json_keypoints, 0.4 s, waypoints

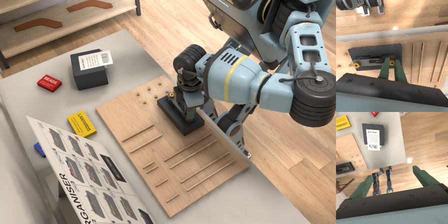R 438 -249 339, 0 0 -100, 0 -100 0, 110. L 417 225 73, 0 0 -100, 31 95 0, 14. Base. Camera 800 732 860, -33 -54 -78, -84 55 -3
{"right": {"points": [438.4, -249.2, 458.9, 438.3, -184.2, 338.9, 438.3, -314.2, 338.9]}, "left": {"points": [417.6, 224.3, 192.9, 422.6, 240.8, 72.9, 411.9, 208.2, 72.9]}, "base": [0.0, 0.0, 0.000]}

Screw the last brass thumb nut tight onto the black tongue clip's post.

{"right": {"points": [438.3, -249.3, 459.0, 438.3, -184.3, 339.1, 438.3, -314.3, 339.0]}, "left": {"points": [417.6, 224.3, 192.9, 422.0, 233.3, 72.9, 412.4, 215.7, 72.9]}, "base": [0.1, 0.0, 0.000]}
